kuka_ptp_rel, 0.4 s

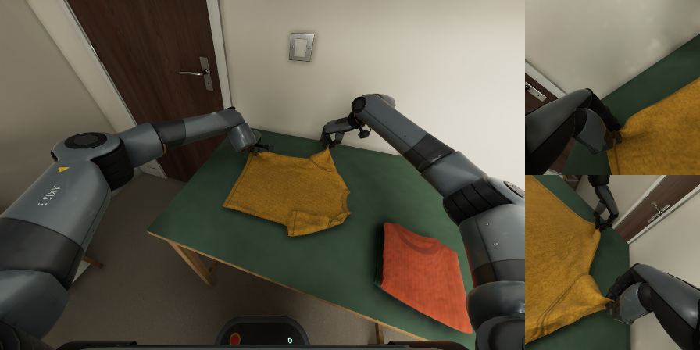R joints 58 54 -42 71 88 -64 -40, 723 -276 89, 13 -9 -99, 54 84 -1, 0, tips 18 42 122, 24 57 123, 6 52 125, -13 51 121. L joints 81 38 -82 66 -131 43 -121, 744 28 48, 25 -3 -97, -96 12 -26, 0, tips 16 -32 123, 24 -48 124, 6 -48 125, -13 -47 121. Torso joints 528. Base. Head 0 46. Camera 131 0 524, 70 0 -72, 0 -100 0

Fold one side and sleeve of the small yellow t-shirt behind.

R: PTP_REL {A1 0.62, A2 -3.71, A3 -0.16, A4 -7.09, A5 0.52, A6 0.97, A7 -4.68}
L: PTP_REL {A1 -0.54, A2 -1.62, A3 -0.17, A4 -2.41, A5 -0.24, A6 -1.06, A7 -0.37}
